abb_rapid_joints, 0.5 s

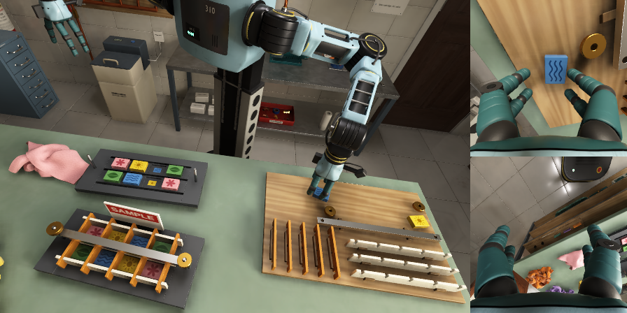R joints 129 84 -115 118 -79 101 124, 382 -361 1096, 0 0 -100, 0 100 0, 112, tips 19 -66 131, 19 66 131, -19 66 131, -19 -66 131. L joints 101 135 -117 120 -107 78 0, 186 533 890, 0 0 -100, 98 20 0, 54, tips 18 35 131, 19 -35 131, -19 -35 131, -19 35 131. Torso joints 739. Base. Camera 715 554 1500, -56 -36 -75, -61 79 7
T_ROB_R: MoveAbsJ [129.4,83.6,-114.5,117.9,-79.3,101.0,124.4], vmax, fine, tool0;
T_ROB_R: g_MoveTo 111.7;
T_ROB_R: Set_thumb [18.6,-65.9,131.1];
T_ROB_R: Set_index [18.6,65.8,131.2];
T_ROB_R: Set_middle [-18.6,65.8,131.2];
T_ROB_R: Set_ring [-18.6,-65.8,131.2];
T_ROB_L: MoveAbsJ [101.3,135.0,-116.6,120.1,-106.6,78.2,0.1], vmax, fine, tool0;
T_ROB_L: g_MoveTo 53.9;
T_ROB_L: Set_thumb [18.4,35.0,130.8];
T_ROB_L: Set_index [18.6,-35.1,131.0];
T_ROB_L: Set_middle [-18.6,-35.0,131.3];
T_ROB_L: Set_ring [-18.6,34.9,130.7];
Set_torso [738.8];
Set_base [0.0,0.0,0.0];

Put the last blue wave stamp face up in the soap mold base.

T_ROB_R: Set_thumb [18.6,-65.8,131.2];
T_ROB_R: Set_index [18.6,65.7,131.2];
T_ROB_R: Set_middle [-18.6,65.7,131.2];
T_ROB_R: Set_ring [-18.6,-65.7,131.2];
T_ROB_L: MoveAbsJ [101.1,133.1,-112.9,116.7,-103.6,80.4,-2.4], vmax, fine, tool0;
T_ROB_L: g_MoveTo 54.8;
T_ROB_L: Set_thumb [18.4,35.6,130.8];
T_ROB_L: Set_index [18.6,-35.4,131.0];
T_ROB_L: Set_middle [-18.6,-35.8,131.3];
T_ROB_L: Set_ring [-18.6,36.0,130.8];
